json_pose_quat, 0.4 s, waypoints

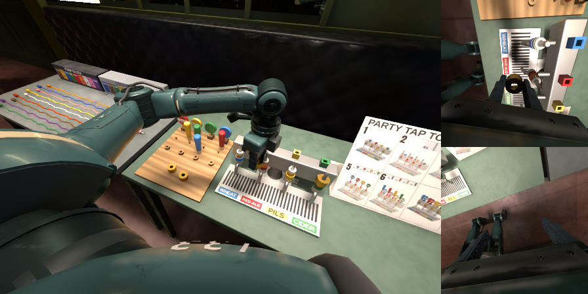R 309 -368 384, 0 0 -100, 0 -100 0, 110. L 444 130 187, 0 0 -100, 99 -15 0, 34. Base. Head 32 45. Camera 99 43 587, 60 37 -71, 52 -85 0
{"right": {"position": [0.309, -0.368, 0.384], "rotation": [0.000, 1.000, 0.000, 0.000], "gripper": 0.110}, "left": {"position": [0.444, 0.130, 0.187], "rotation": [0.002, -0.758, -0.652, 0.000], "gripper": 0.034}, "base": [0.000, 0.000, 0.000], "head": [0.551, 0.786]}

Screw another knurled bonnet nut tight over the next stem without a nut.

{"left": {"position": [0.501, 0.042, 0.228], "rotation": [0.001, -0.645, -0.765, -0.002], "gripper": 0.027}, "head": [0.550, 0.786]}
